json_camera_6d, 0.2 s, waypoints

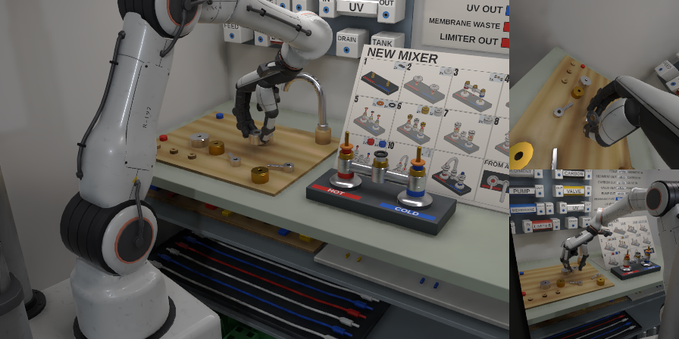R 5 -90 1389, 0 88 47, -67 -35 66, 30, tips 22 40 176, 34 91 178, 8 91 177, -14 59 81, -31 59 74. Base. Camera 587, -4 -90 -43
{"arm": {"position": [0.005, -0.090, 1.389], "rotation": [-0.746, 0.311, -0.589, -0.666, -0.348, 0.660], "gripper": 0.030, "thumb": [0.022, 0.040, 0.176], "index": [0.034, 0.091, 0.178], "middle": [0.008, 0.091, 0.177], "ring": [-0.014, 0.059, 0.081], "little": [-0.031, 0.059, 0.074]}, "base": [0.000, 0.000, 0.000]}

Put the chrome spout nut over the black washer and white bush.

{"arm": {"position": [0.009, -0.131, 1.365], "rotation": [-0.757, 0.304, -0.578, -0.653, -0.352, 0.670], "gripper": 0.015, "thumb": [0.024, 0.068, 0.167], "index": [0.032, 0.076, 0.173], "middle": [0.008, 0.077, 0.171], "ring": [-0.014, 0.061, 0.079], "little": [-0.030, 0.059, 0.072]}, "base": [0.000, 0.000, 0.000]}
